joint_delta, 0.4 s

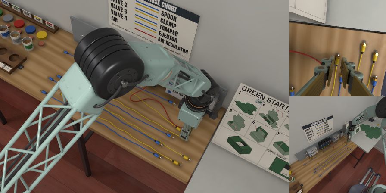R joints 32 42 96 1 42 64, 725 -429 908, 0 1 -100, -99 11 0, 19. Torso joints 86. Base. Camera 33 -484 2098, 54 20 -82, 42 -91 5

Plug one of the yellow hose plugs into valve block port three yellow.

R499507501495492503500 B500500500
